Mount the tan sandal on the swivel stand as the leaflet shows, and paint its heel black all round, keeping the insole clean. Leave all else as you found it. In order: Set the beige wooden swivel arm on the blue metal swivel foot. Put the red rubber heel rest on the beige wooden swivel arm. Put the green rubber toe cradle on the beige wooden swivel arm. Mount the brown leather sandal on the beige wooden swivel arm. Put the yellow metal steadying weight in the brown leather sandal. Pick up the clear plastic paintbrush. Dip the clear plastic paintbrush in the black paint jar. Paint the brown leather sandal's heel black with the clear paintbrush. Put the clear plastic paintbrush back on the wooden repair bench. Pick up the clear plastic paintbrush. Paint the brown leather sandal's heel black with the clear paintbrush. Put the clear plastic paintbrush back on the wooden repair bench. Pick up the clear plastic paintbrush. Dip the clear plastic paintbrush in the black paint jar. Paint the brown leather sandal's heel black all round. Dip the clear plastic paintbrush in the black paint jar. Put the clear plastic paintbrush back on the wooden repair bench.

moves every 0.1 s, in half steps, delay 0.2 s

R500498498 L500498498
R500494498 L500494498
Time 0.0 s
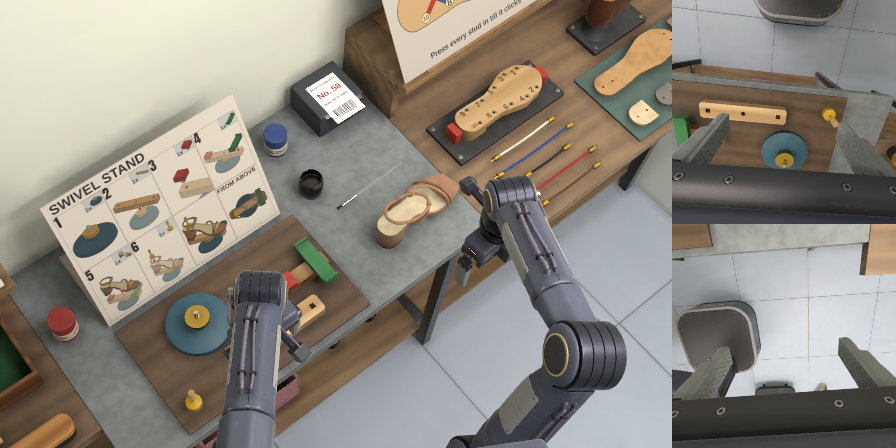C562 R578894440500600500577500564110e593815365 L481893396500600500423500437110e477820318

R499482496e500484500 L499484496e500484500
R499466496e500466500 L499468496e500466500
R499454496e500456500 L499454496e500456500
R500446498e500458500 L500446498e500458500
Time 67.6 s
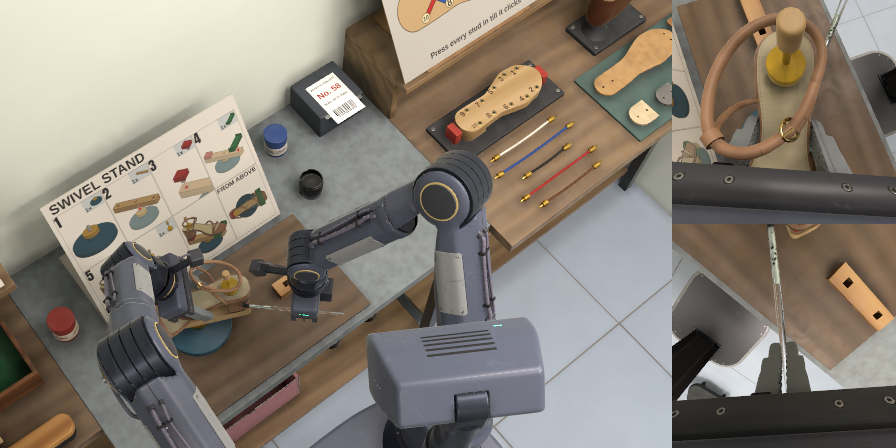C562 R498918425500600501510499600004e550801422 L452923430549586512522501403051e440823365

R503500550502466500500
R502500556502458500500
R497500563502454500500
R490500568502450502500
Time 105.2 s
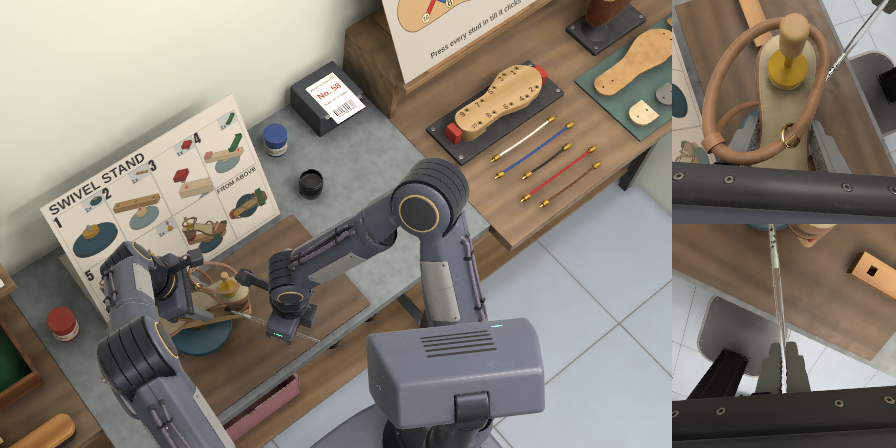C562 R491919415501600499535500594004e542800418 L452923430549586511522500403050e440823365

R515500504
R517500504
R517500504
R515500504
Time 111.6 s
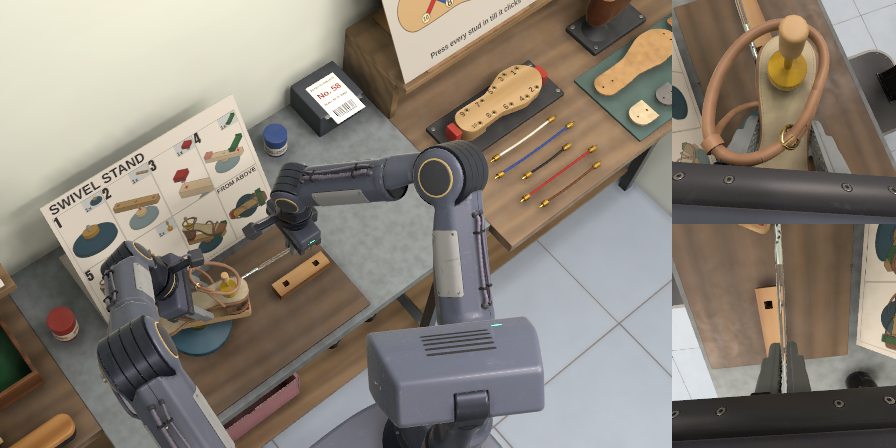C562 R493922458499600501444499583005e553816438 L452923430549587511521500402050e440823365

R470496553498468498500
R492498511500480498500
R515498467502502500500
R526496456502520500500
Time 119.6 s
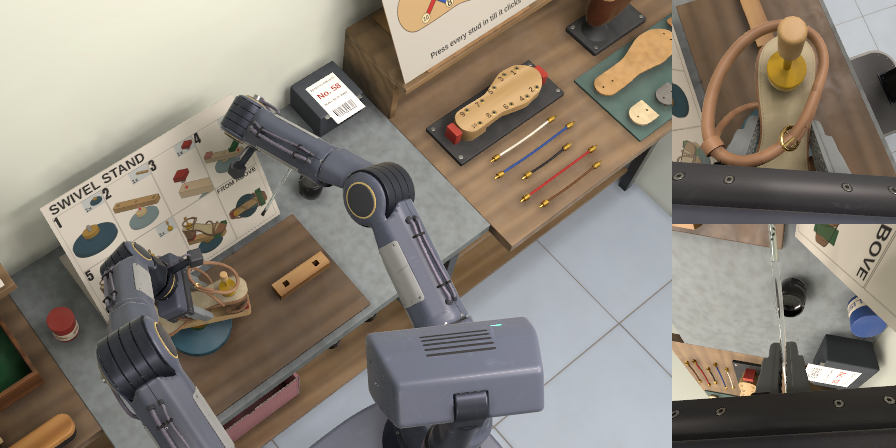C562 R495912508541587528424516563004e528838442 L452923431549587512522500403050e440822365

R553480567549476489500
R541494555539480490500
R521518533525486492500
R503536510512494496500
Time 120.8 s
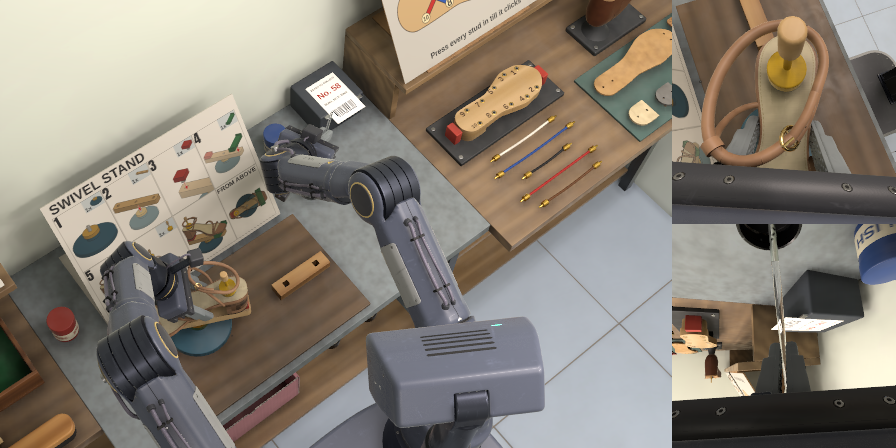C562 R507919525537556574411500545004e528834440 L452923431549587511522500403050e440822365

hold
R500496498
R502490502
R505480507
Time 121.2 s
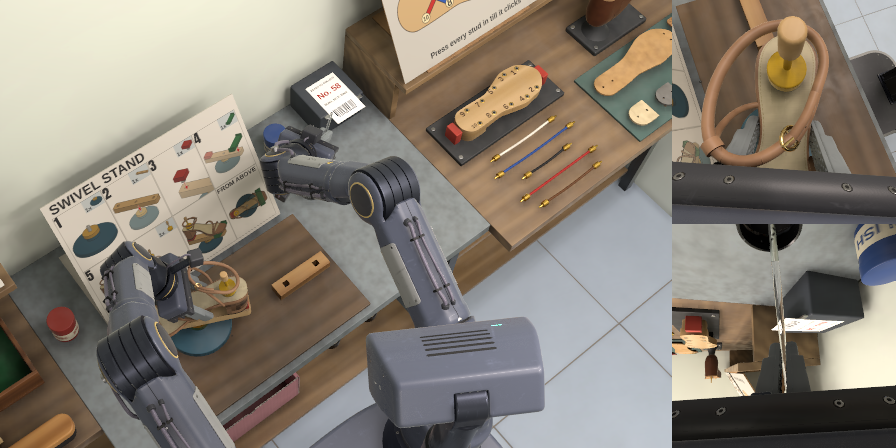C562 R507919525537556574411500545004e528834440 L452923431549587512522500403050e440822365

R511466517
R511454521
R510448513498500500500
R505452495494504501500
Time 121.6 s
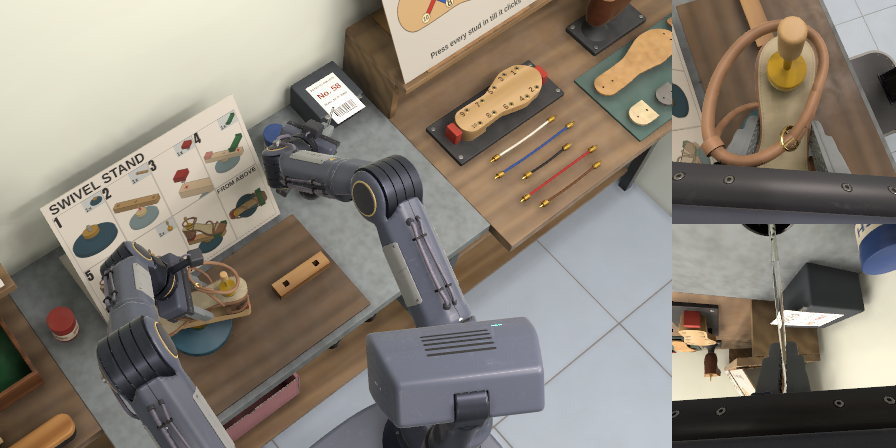C562 R508915527537556574411500545004e530832440 L452923431549587511522500403050e440822365

R488470472482510505500
R468490450469518509500
R454506436457522510500
R447518427451524513500
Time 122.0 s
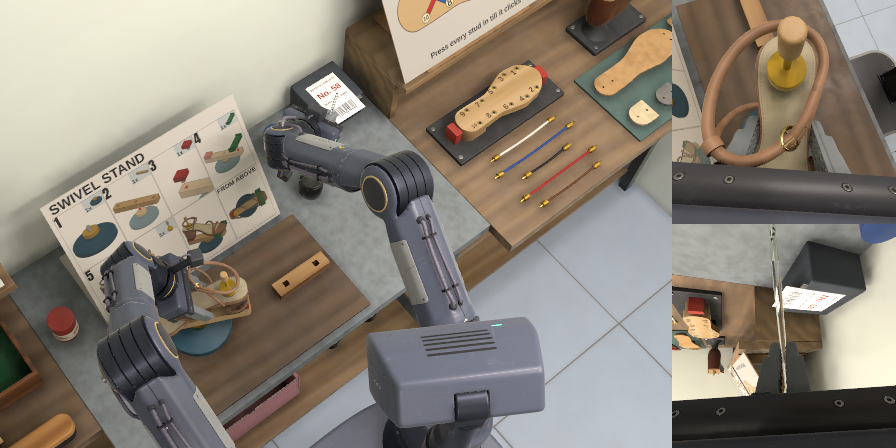C562 R508906526538561569412501548004e533828439 L452923431549587512522500403050e440822365

R441528416447528514500
R440532410447530514500
R438534400446530514500
R437536392444530515500
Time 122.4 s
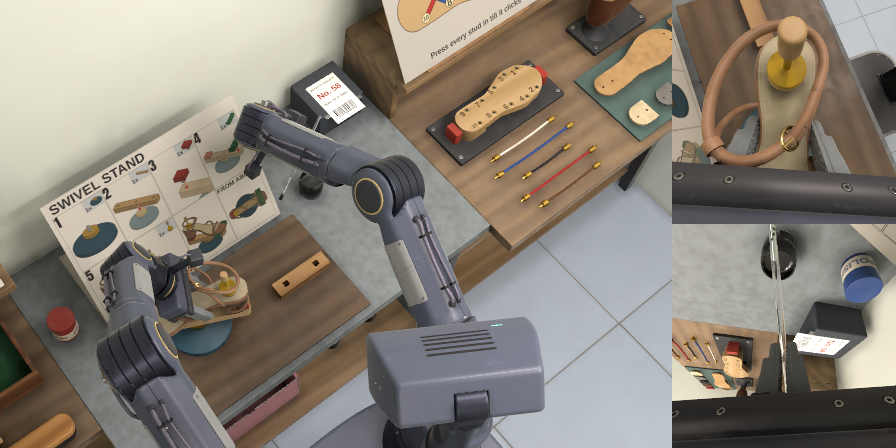C562 R497910512541583538421512561004e529834441 L452923431549587512522500403050e440822365

R439536388446528514500
R441534388449528514500
R457524413463522510500
R473516441475514506500
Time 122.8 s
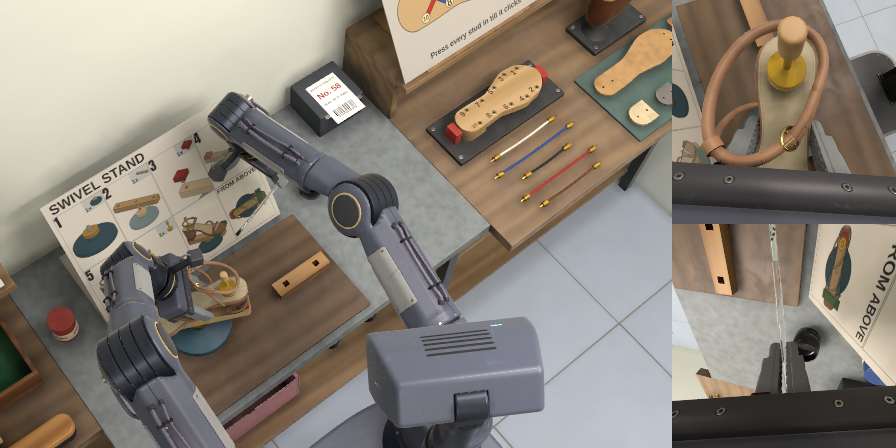C562 R485916493536593499432528568004e520849441 L452923431549587512522500403050e440822365

R487508468486508504500
R498502486
hold
R502500498500500500500
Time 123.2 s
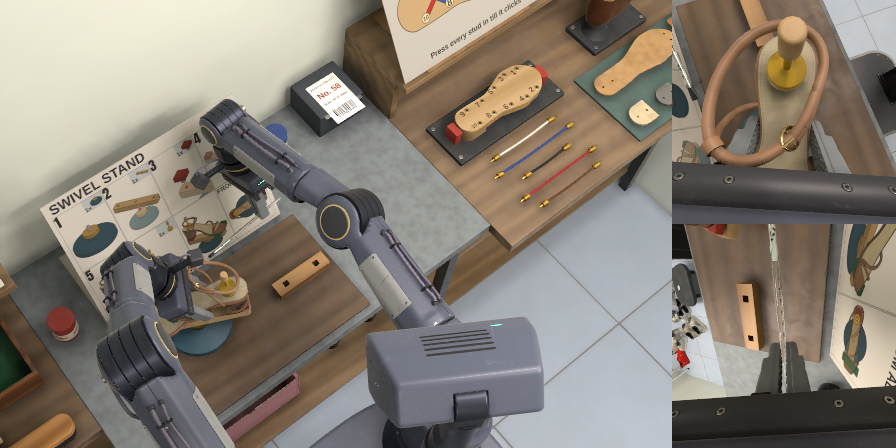C562 R476921477528591471439540568004e516857440 L452923431549587511522500403050e440822365

R502500498
hold
hold
hold
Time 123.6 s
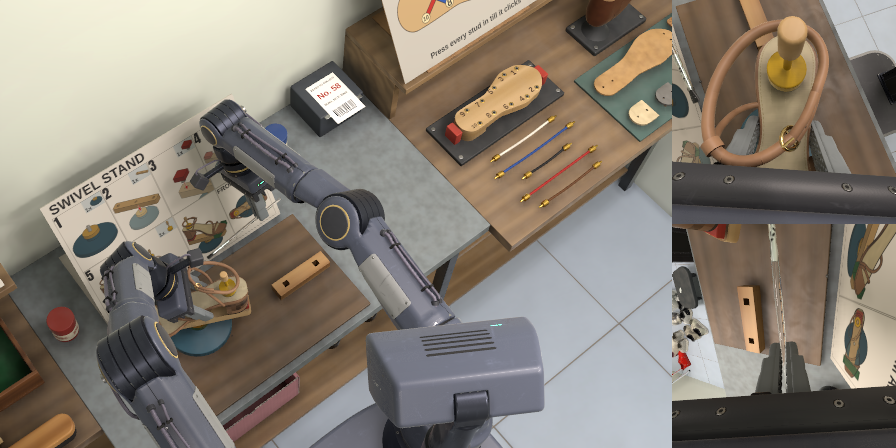C562 R476921477528591470439541568004e516857440 L452923431549586511522500403050e440822365

hold
hold
hold
hold
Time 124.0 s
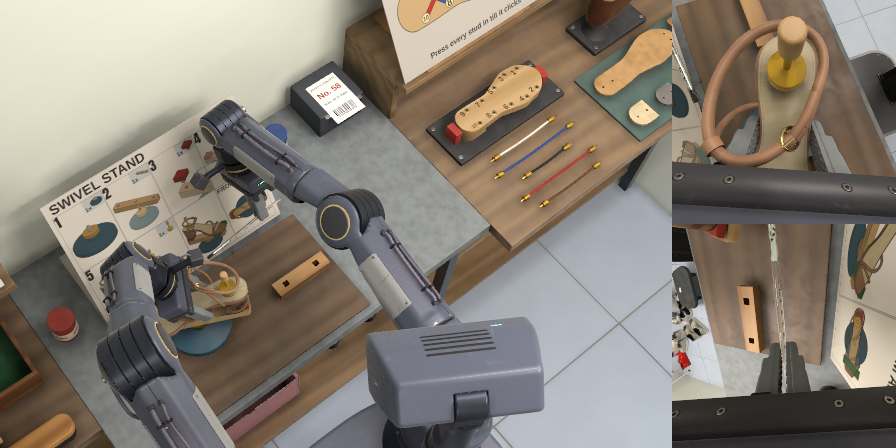C562 R476921477528591470439541568004e516857440 L452923431549587511522500403050e440822365

hold
hold
hold
hold
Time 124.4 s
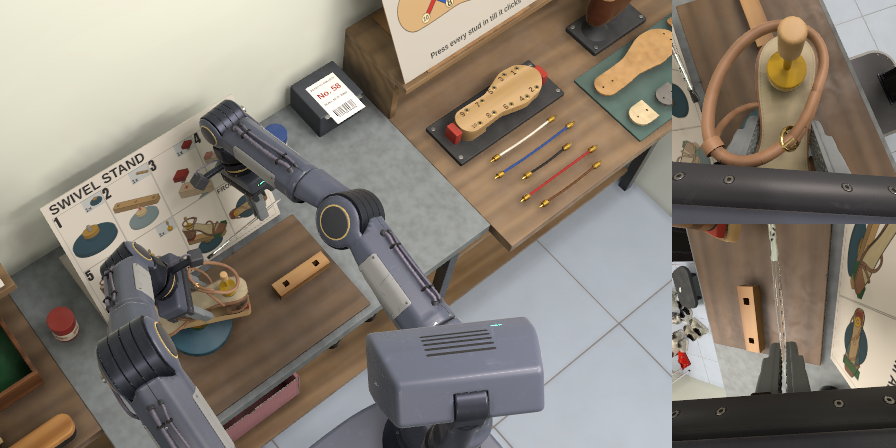C562 R476921477528591470439541568004e516857440 L452923431549587511522500403050e440822365

hold
L502498498
L504496497
L506496499
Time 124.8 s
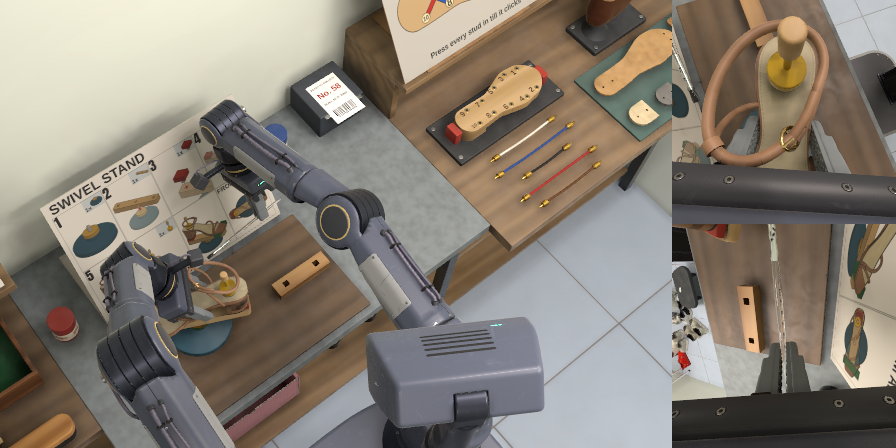C562 R476921477528591470439541568004e516857440 L452923431549587511522500403050e440822365

L510496500
L512496502
R503498495 L510498502
L506502501
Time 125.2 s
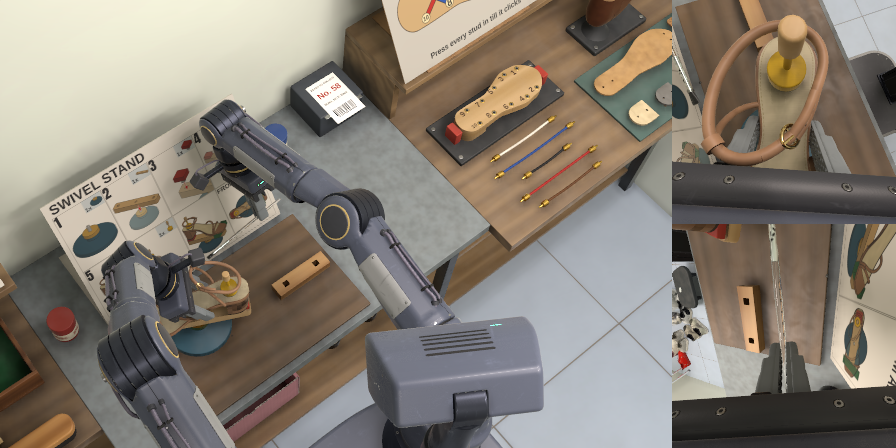C562 R476921477528591470439541568004e516857440 L452923431549587511522500403050e441822365

L504502501500500500520
hold
hold
hold
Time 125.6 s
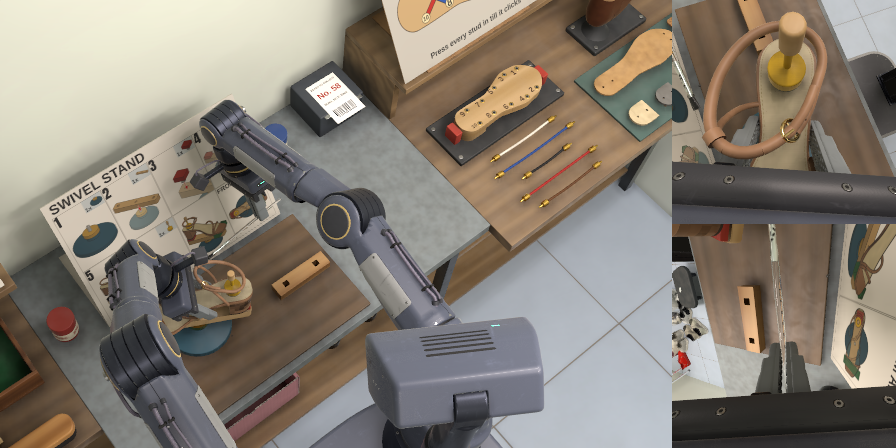C562 R476921477528591470439541568004e516857440 L453923431549587511522500403050e441822366

hold
L499500496
hold
L495500497
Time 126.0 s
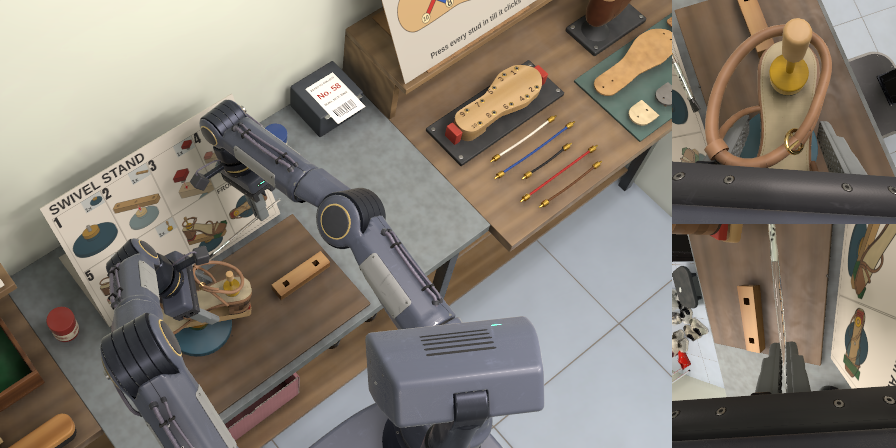C562 R476921477528591470439541568004e516857440 L454923431549587511522500403070e441822366

L491498495500502500500
L489498494
L491498495
hold
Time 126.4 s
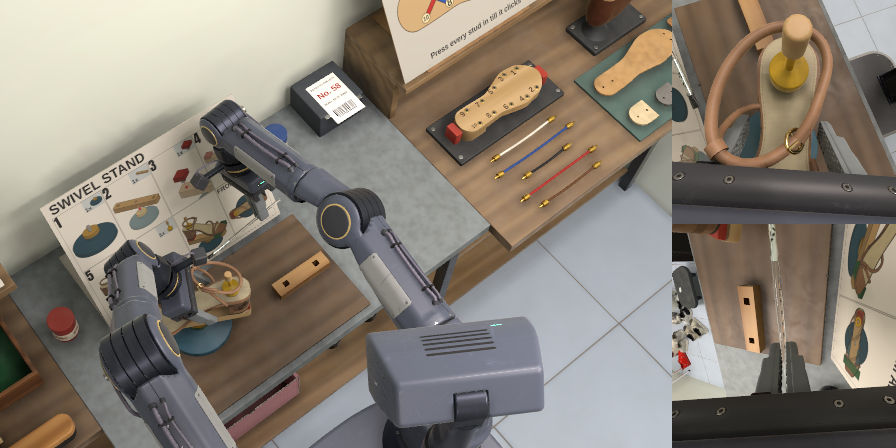C562 R476921477528591470439541568004e516857440 L453923431549587511522500402070e441823366

L498498498
L500500498502500500463
hold
L502498498500500500500
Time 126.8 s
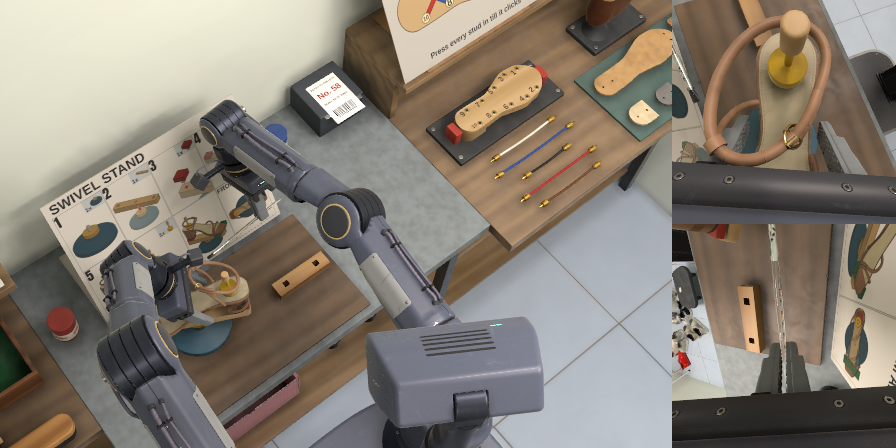C562 R476921477528591470439541568004e516857440 L451923431549587511521500402070e440823365

hold
hold
hold
hold
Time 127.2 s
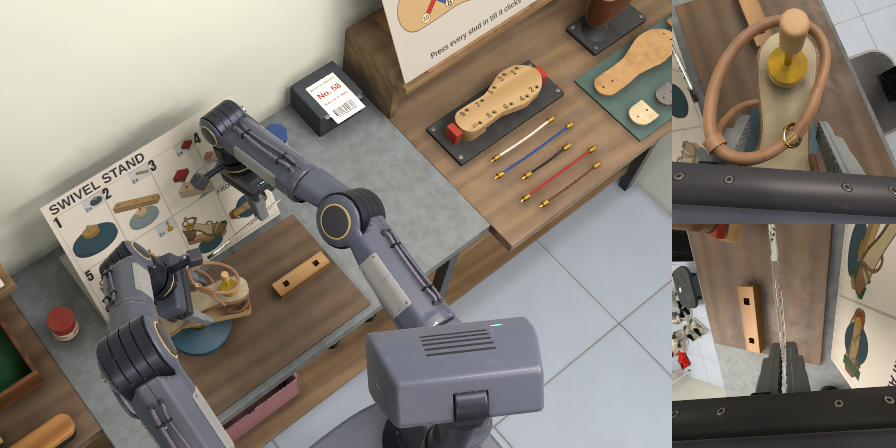C562 R476921477528591470439541568004e516857440 L451923431549586511521500402060e440823365

hold
hold
hold
hold
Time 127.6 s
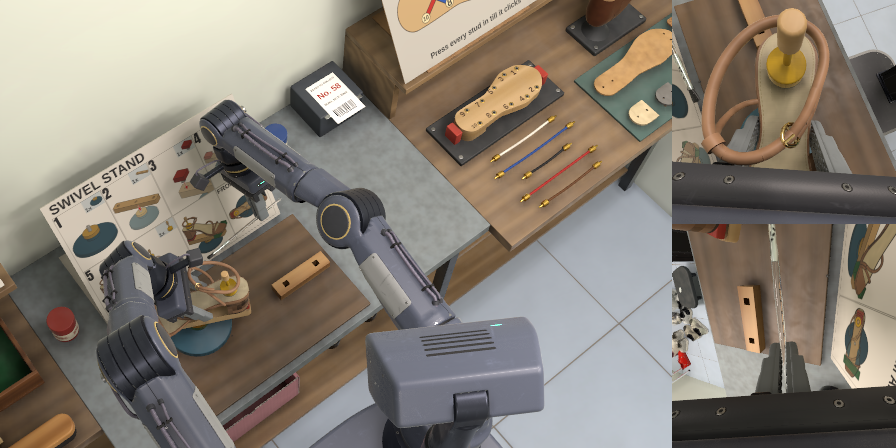C562 R476921477528591470439541568004e516857440 L451923431549586511521500402051e440823365

hold
hold
hold
hold
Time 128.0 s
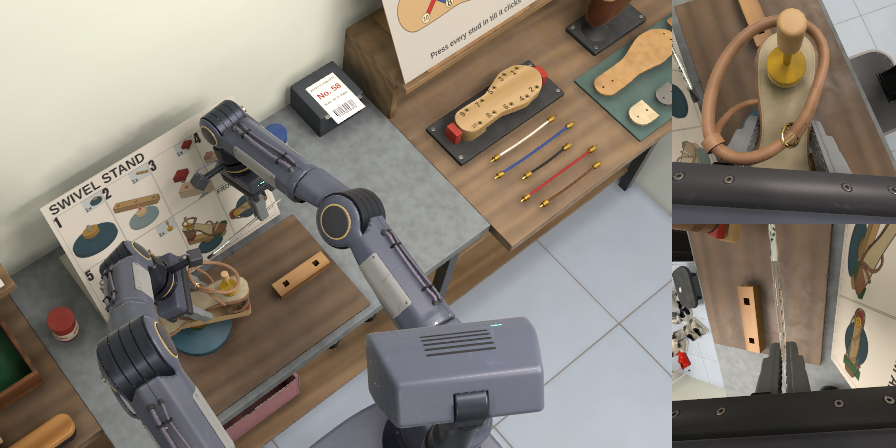C562 R476921477528591470439541568004e516857440 L451923431549586511521500402051e440823365

hold
hold
R505504491507500505500
R509508480514498510500e562432525
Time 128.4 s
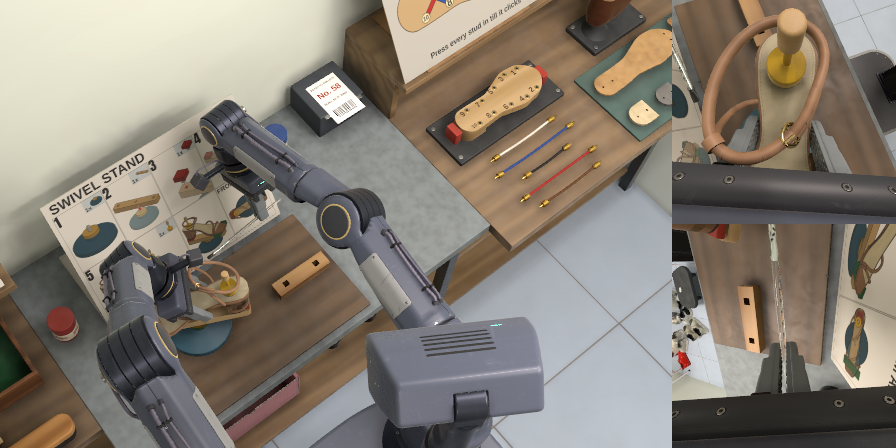C562 R476921477528591470439541568004e516857440 L451923431549586511521500402051e440823365

R514508474517498516500e573424526
R512510472515498516500
R510510474514500514500
R510510474514500514500
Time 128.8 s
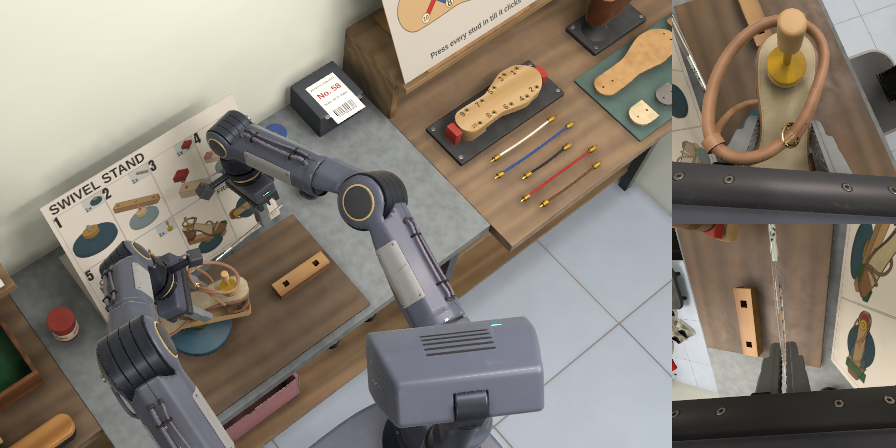C562 R477923474522595478436531570004e527845444 L451923431549586511521500402051e440823365

R511510476514500514500
R512506472517498518500
R512502470522496523500
R517498467519496519500
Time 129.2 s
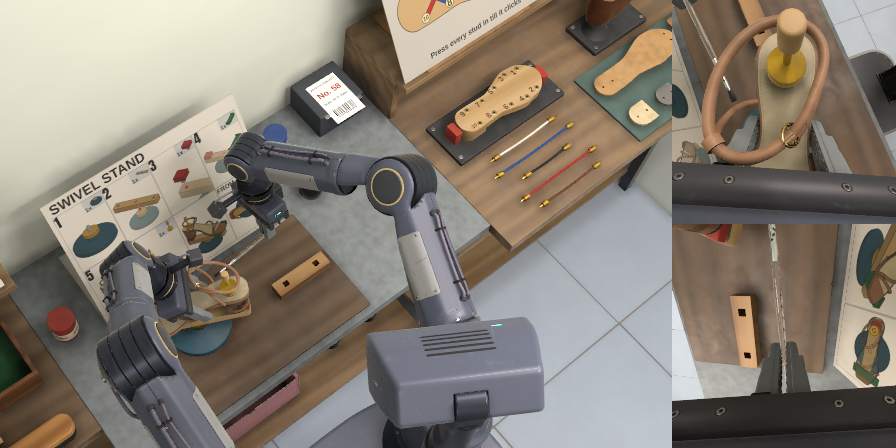C562 R479926469512599488433517573004e536835444 L451923431549586511521500402051e440823365

R527498464
R528498473
R522500487
R520502497
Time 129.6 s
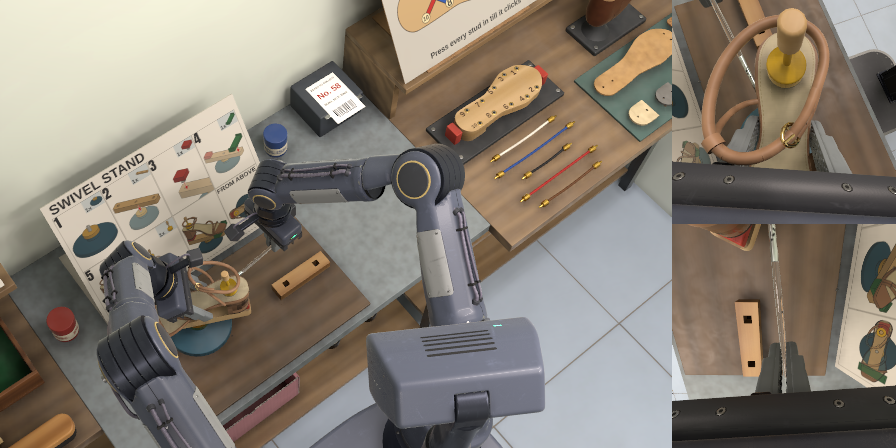C562 R483926462500600501431499572004e545824442 L451923431549587511521500402051e440823365

R518502501
R520500501
R520500499
R527502490498504498500
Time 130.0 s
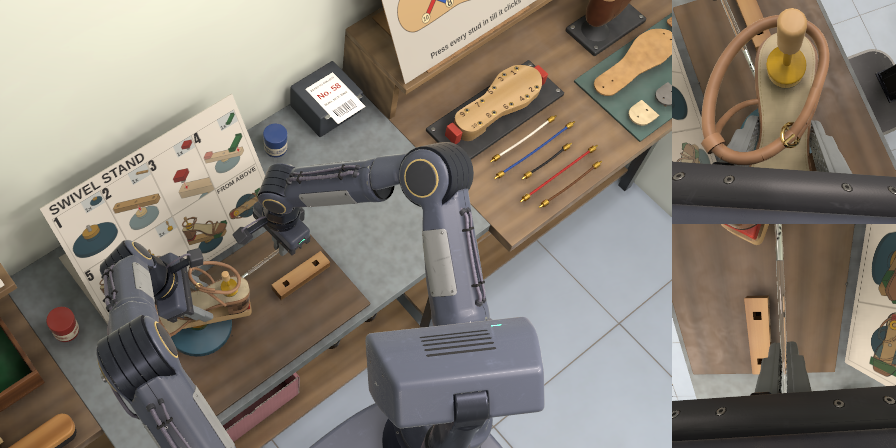C562 R486926462500600501432499573005e548822441 L452923430549586510521500402051e440823365

R535502475498518498500
R547502452498538498500
R554502425500558498500
R531498461
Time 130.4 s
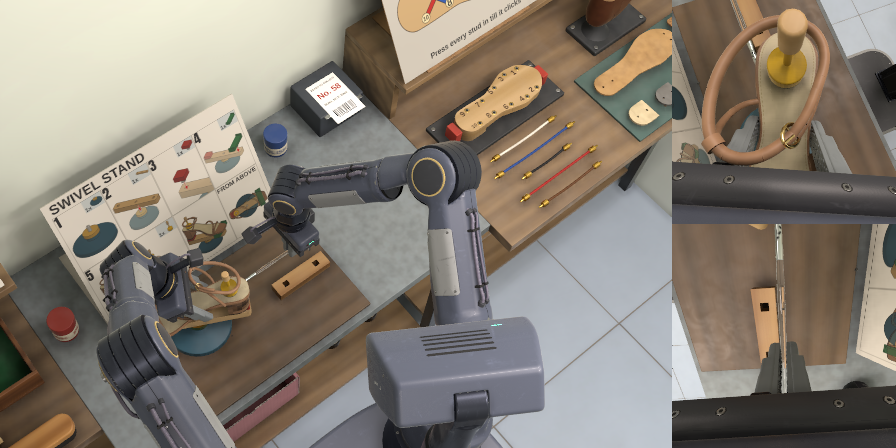C562 R491927461500600501436499577005e551820440 L452923430549586510520500402051e440823365

R483492535498488498500
R472494553496468499500
R495496509498480500500
R517496465502504500500
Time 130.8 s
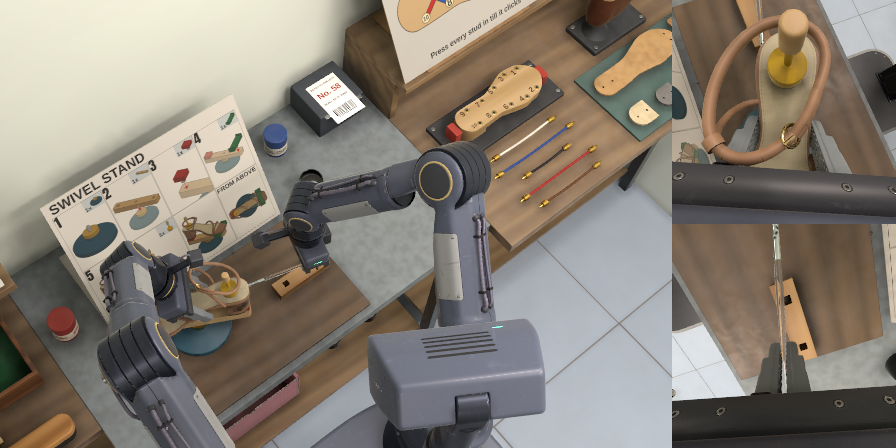C562 R496926456501600501456499590004e552816437 L452923430549586511521500402051e440823365

R523496454502522500500
R527500447500530500500
R528500441498538500500
R526500433498544498500e499476478
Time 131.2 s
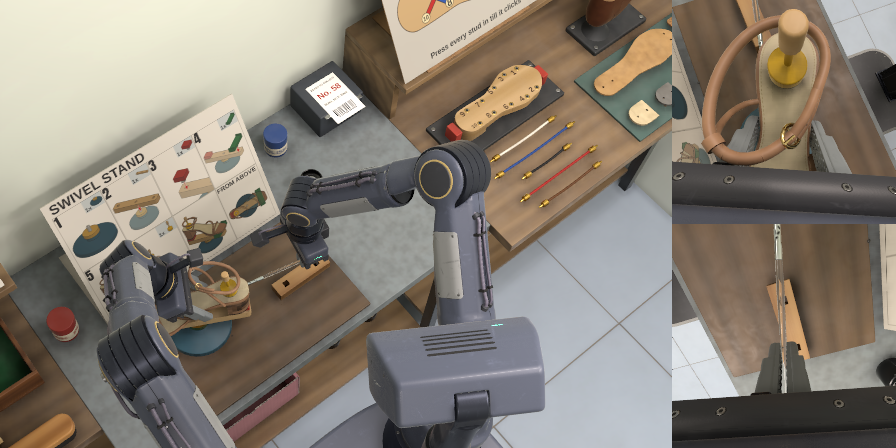C562 R497926454500600501457499590005e553814436 L452923430549586510520500402051e440823365

R520500428498546498500e492478477
R514502421498550498500
R507502414498554500500
R497500411500558500500
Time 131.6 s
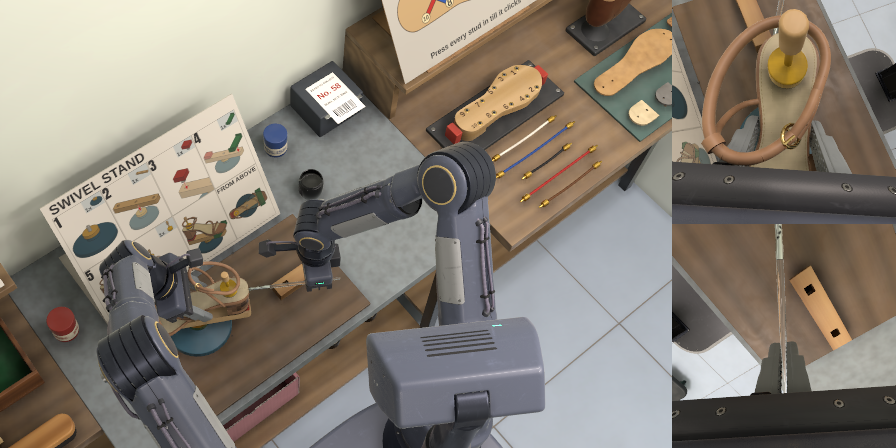C562 R502926442500600501488499599005e552808431 L451923430549587510520500402051e440823365

R489500413500558498500
R474500411498558500500
R465500412498560502500
R453502414498564502500
